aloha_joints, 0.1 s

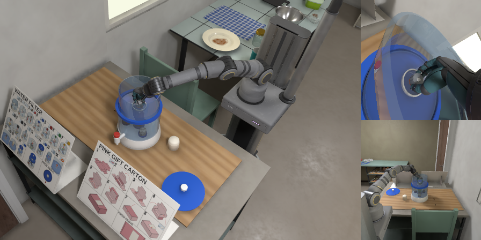R joints 19 60 -18 43 -22 71 83, 543 -345 228, 0 0 -100, -24 -97 0, 25, tips 13 20 104, 20 57 105, 5 57 105. Torso joints 578. Base. Camera 1317 350 1317, -57 -34 -75, -61 78 11
[0.324, 1.043, -0.315, 0.752, -0.379, 1.241, 1.450, 0.30, 0.013, 0.020, 0.104, 0.020, 0.057, 0.105, 0.005, 0.057, 0.105, 0.578, 0.000, 0.000, 0.000]

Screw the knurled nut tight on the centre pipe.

[0.323, 1.038, -0.314, 0.761, -0.381, 1.233, 1.446, 0.29, 0.013, 0.019, 0.104, 0.020, 0.058, 0.105, 0.005, 0.058, 0.105, 0.578, 0.000, 0.000, 0.000]
